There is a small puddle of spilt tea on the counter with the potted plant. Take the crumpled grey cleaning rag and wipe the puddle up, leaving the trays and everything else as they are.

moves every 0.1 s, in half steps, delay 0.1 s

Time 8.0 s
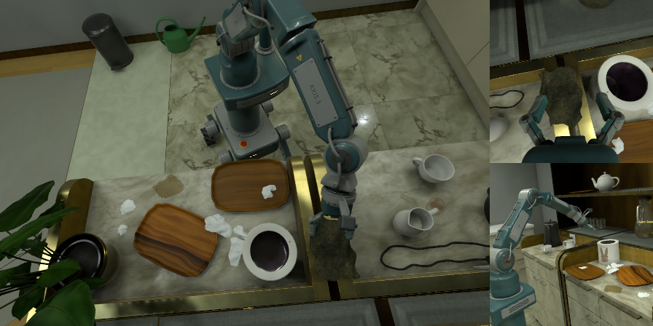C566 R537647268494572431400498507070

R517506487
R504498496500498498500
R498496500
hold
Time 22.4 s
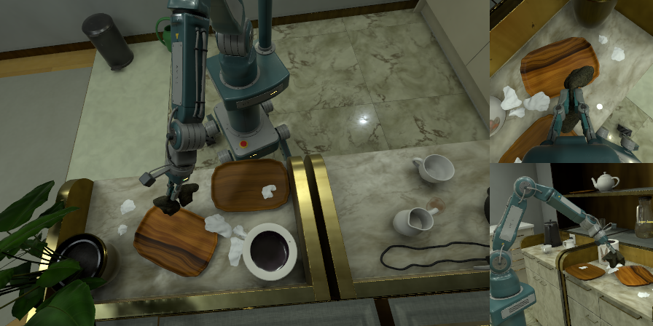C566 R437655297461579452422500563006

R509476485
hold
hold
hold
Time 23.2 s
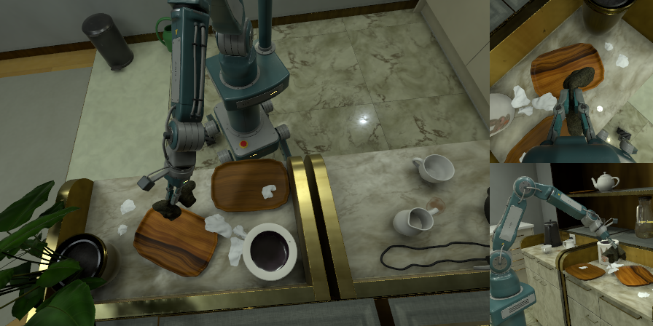C566 R438652295462579451421500561006

hold
hold
hold
hold
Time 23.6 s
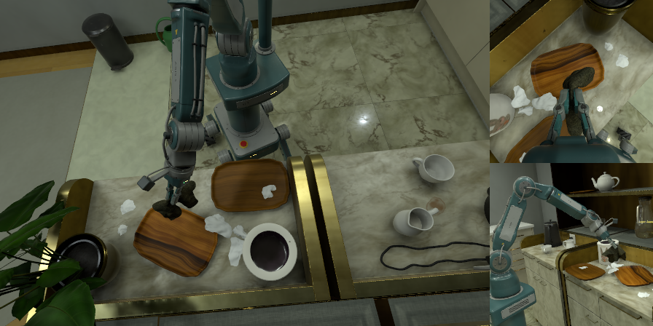C566 R438653295462579451421500561006

R481506515500502500500
R462518531500506500500
R443530544500510500500
R430536553500512500500
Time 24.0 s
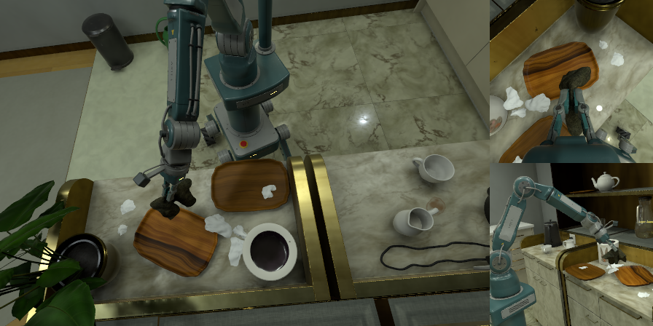C566 R432656299461579452422500563006

R422540560502514498500
R420540562502514498500
R422542560500514500500
R428544557500514500500
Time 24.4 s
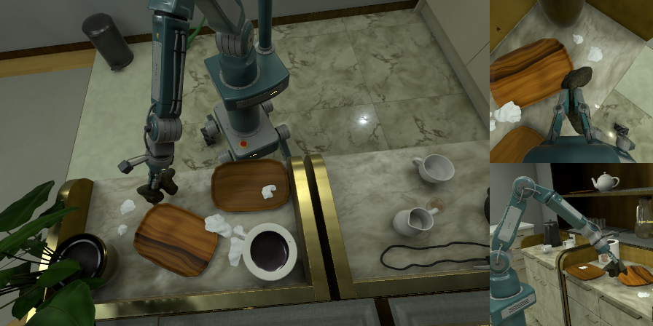C566 R415665311457579457429500571006

R441556546502510500500
R458568533502508500500
R479576520
R495576508
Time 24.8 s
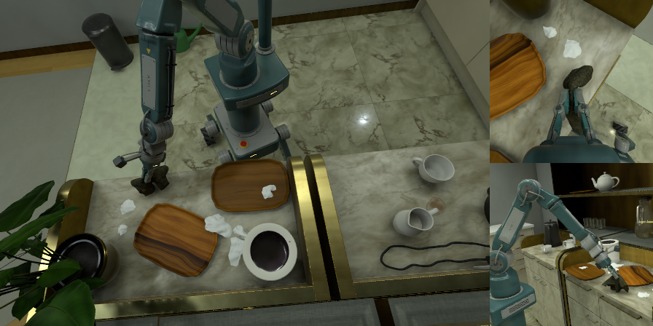C566 R404679320454580461434500576006

R500564502
R502548500
R510530495
R521516488
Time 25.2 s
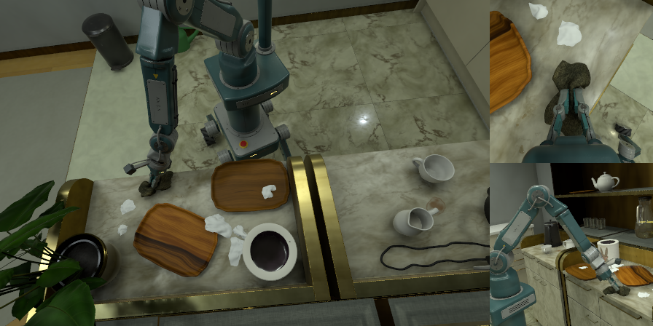C566 R403693320454580461435499576006

R538508477
R552504468
R560502466
R562504468
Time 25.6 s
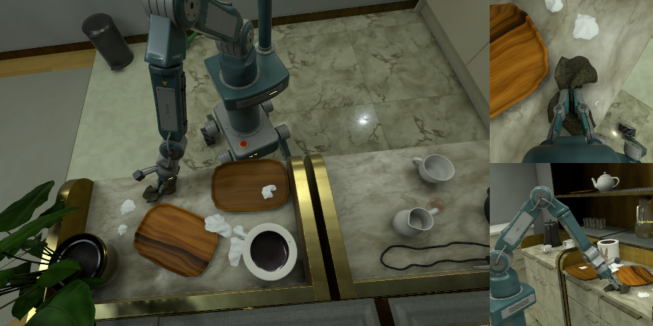C566 R412694314454579461435499576006

R564502475
R567502485
R568502503
R566502519
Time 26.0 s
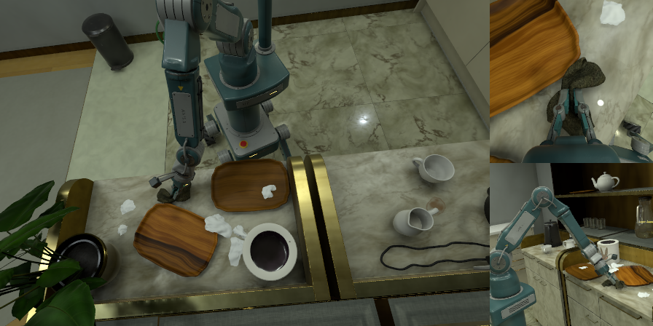C566 R425694310454579461435499576006

R555502536
R541502547
R516502551
R487502547
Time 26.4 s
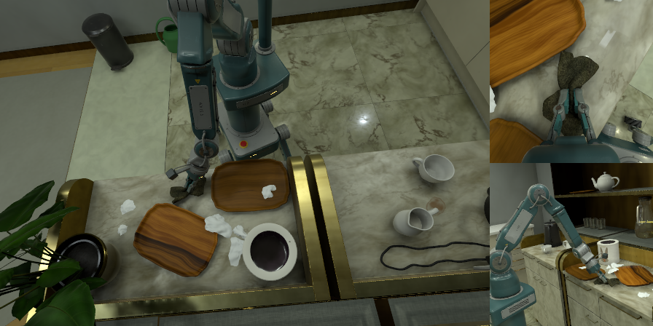C566 R435694317454579460434500576006

R468496530
R463486511
R476462496
R497438486
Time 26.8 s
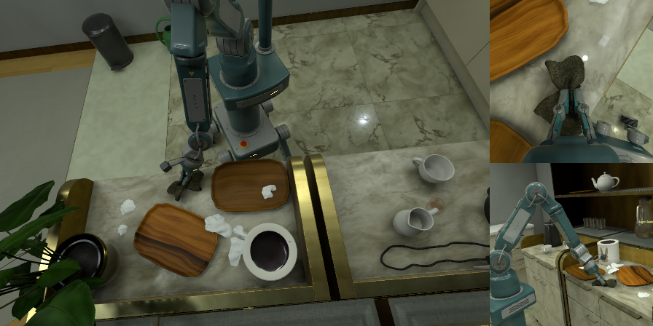C566 R429692321454580461434500576006

R512422477500498500500
R522416466498496500500
R531418454498490500500
R538424441500484502500
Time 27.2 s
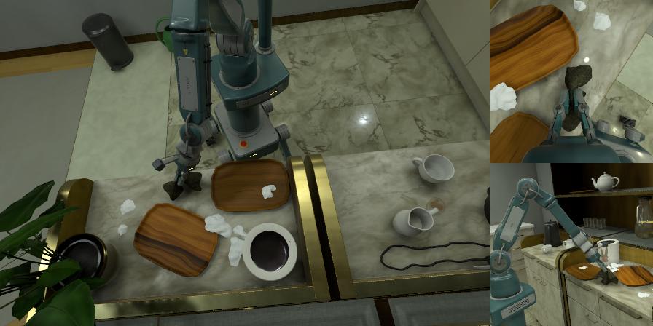C566 R432675315455579459433500574006

R541428433500480502500
R543432431498478500500
R545432431498478500500
R541438435498480502500
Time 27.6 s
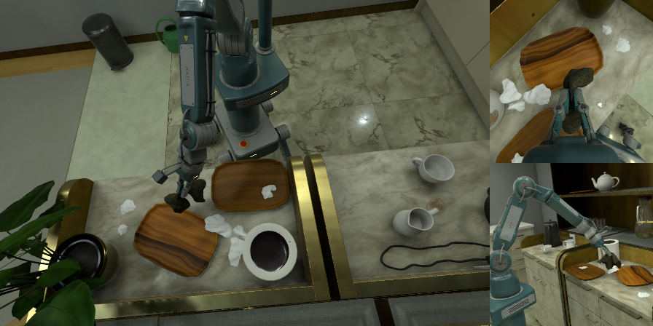C566 R442660300461579452422500563006

R534450447498484502500
R525462462498488500500
R513478481
R502492496500496500500
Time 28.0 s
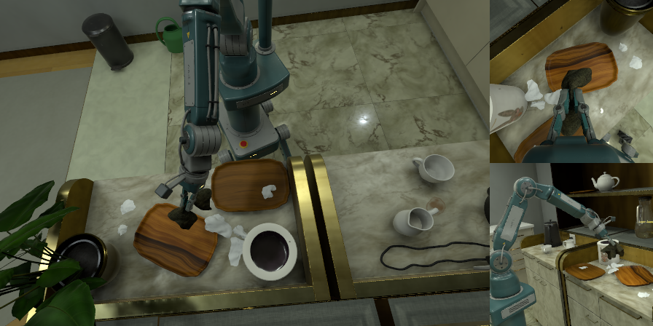C566 R449651289466578448416500555006

hold
hold
hold
hold
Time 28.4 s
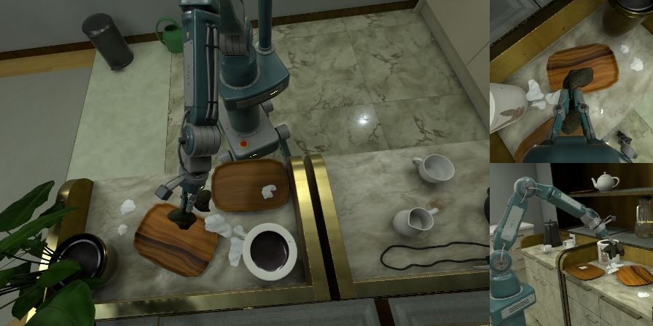C566 R449651289466578448416500553006

hold
hold
hold
hold
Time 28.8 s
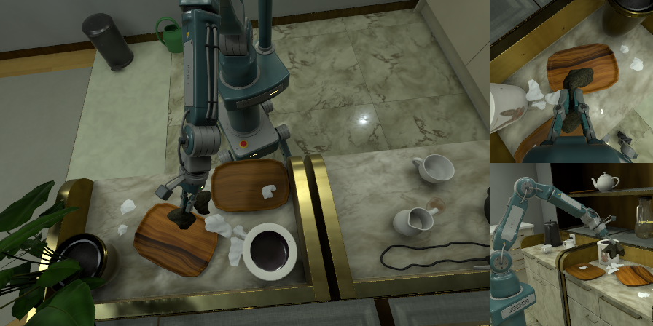C566 R449651289466578448416500554006

hold
hold
hold
R522490500500496500500
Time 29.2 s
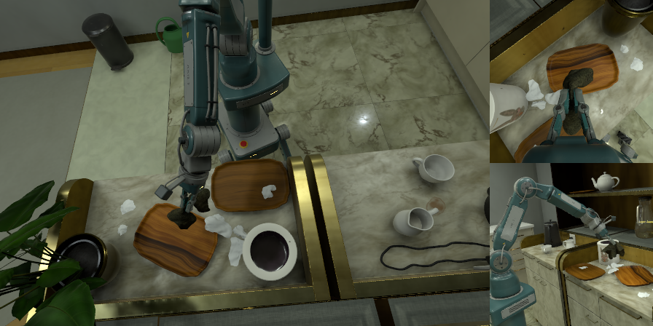C566 R449651289466578448416500554006

R548484497500492500500
R574480493498486500500
R589476490498482500500
R599472489500482500500
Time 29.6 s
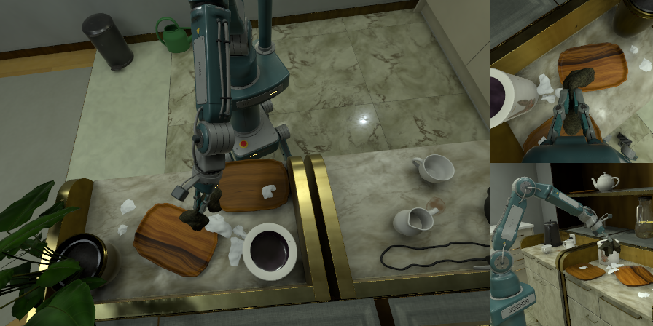C566 R461648287470578445412500547006

R601472489500480500500
R601474487498480500500
R601476485498480498500
R599482479498480498500
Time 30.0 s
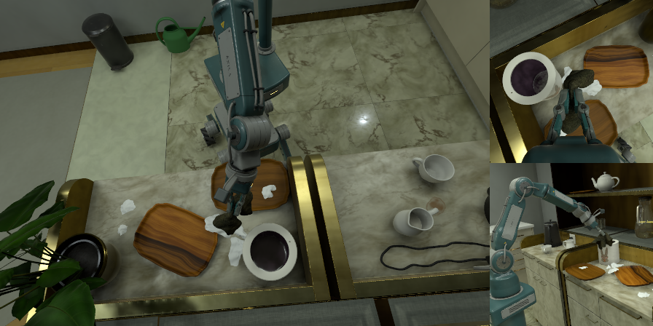C566 R483643284478578441406500534006

R598486473498480500500
R598492465498482500500
R595498459496482500500
R591504453496482500500
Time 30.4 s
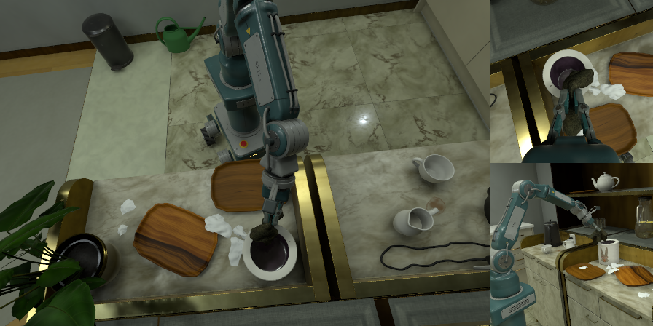C566 R505641277487577437402500520006

R589506452496482500500
R583512454494482498500
R573522459494484498500
R558544472496490500500
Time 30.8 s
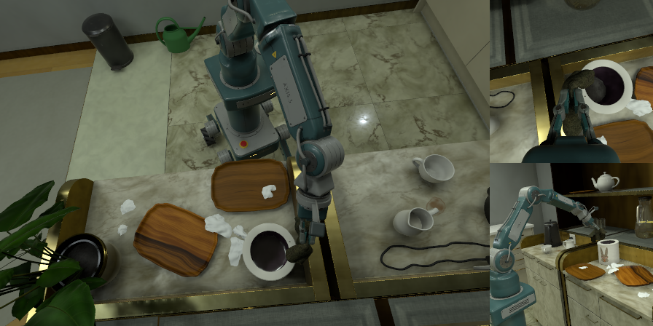C566 R524644267495575434400500507006

R543562487498496500500
R534566498
R532560504
R537552507
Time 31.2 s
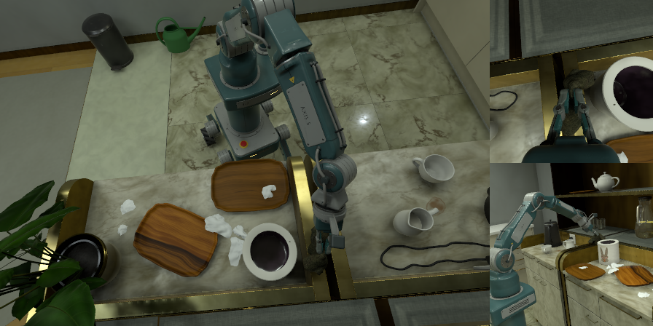C566 R534657264497574433400500504006

R540540505
R538528505
R530524506
R516510503
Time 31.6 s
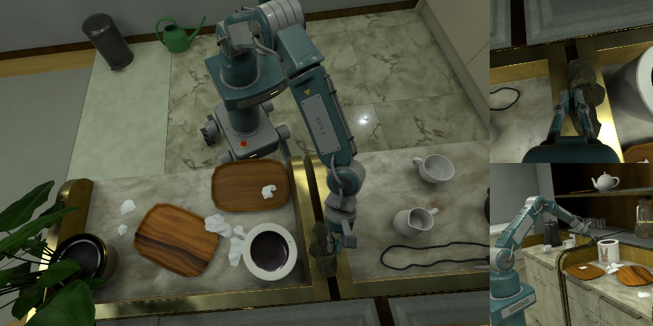C566 R543666265497574433400500504006

R506502502
hold
hold
R496496502500498500515
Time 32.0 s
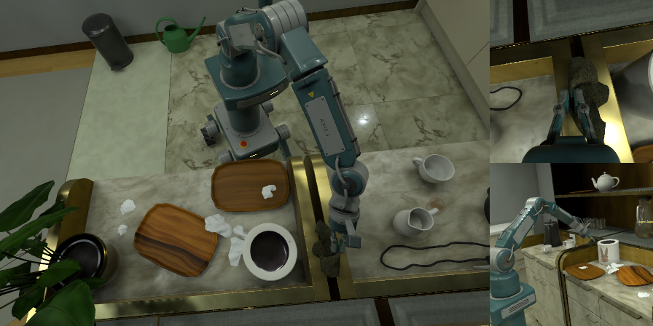C566 R545667265497574433400500504006

hold
hold
hold
R498496500500500500514
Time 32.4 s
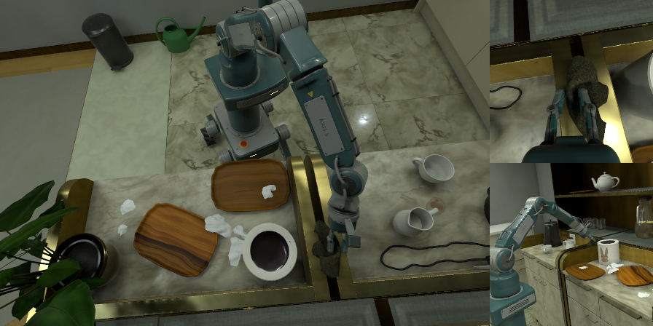C566 R545667265498574433400500503021

R498492500
R498486502500500498513
R499470508
R497452514500500500510
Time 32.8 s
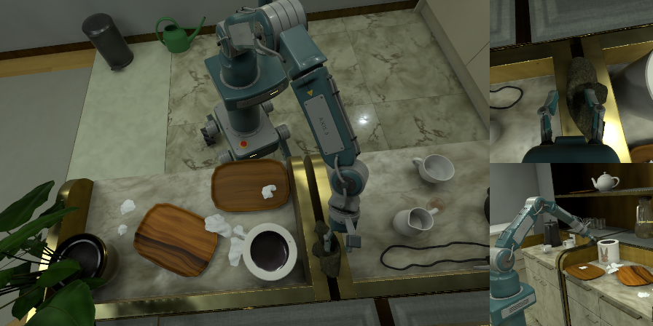C566 R545666265498574433400500503041

R500434524
R500422530500498500511
R499418540502496500500
R499414546504494500511
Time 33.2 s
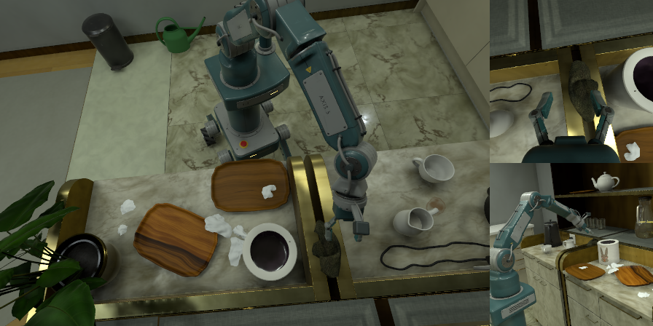C566 R545651270499574433400500502058

R502414550504494500500
R500418550504494500506
R499436540504494500500
R498454528
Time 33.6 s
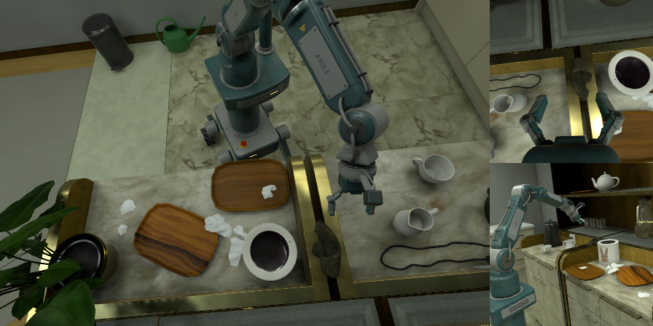C566 R545634281502576435400500497069

R499476514
hold
hold
hold
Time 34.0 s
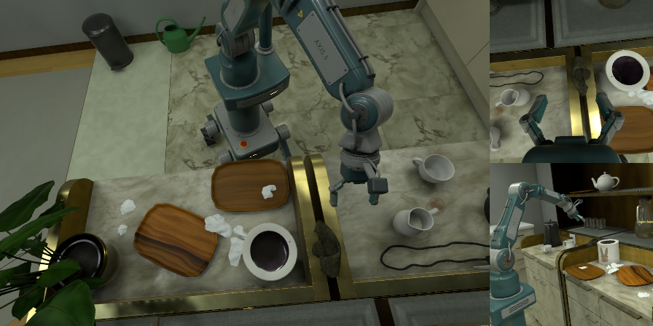C566 R546630284502576435400500497069

hold
R496496502500498500500
hold
R498496500500500500500
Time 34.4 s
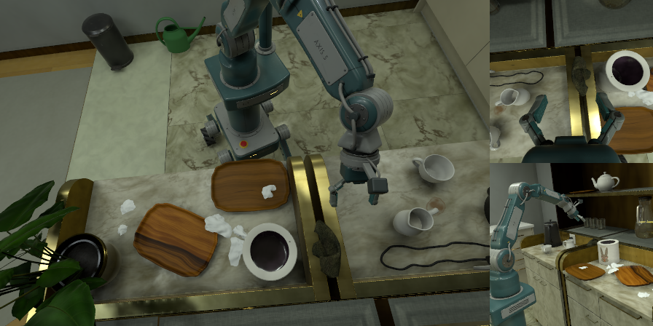C566 R545630284503576435400500496069

hold
hold
hold
hold
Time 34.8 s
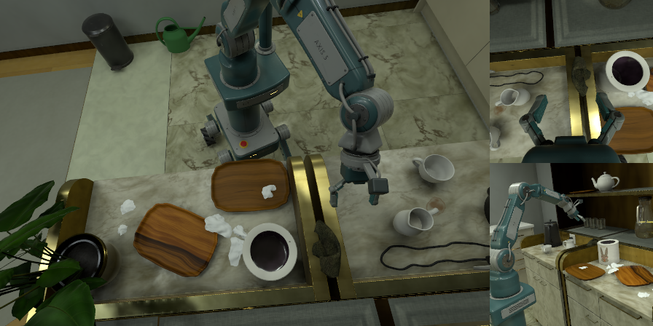C566 R546630284503576435400500496069

hold
hold
hold
hold
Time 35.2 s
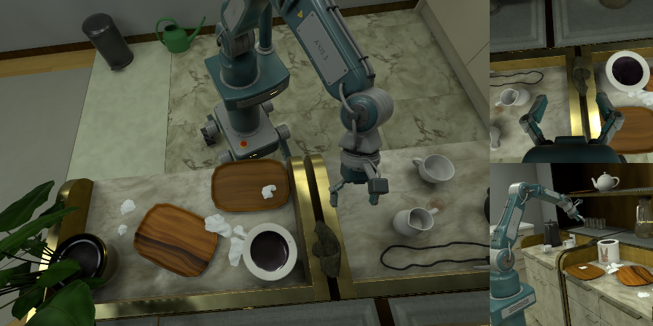C566 R546630284503576435400500496069

hold
hold
hold
hold
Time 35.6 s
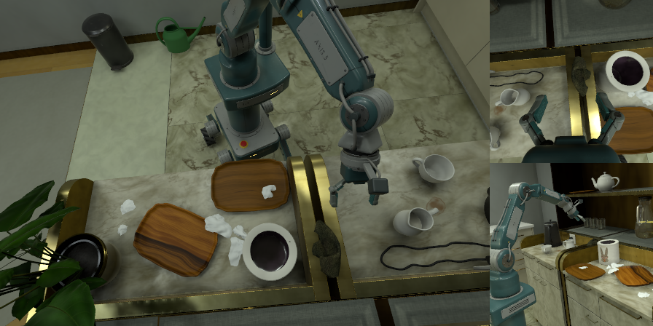C566 R546630284503576435400500496069

done
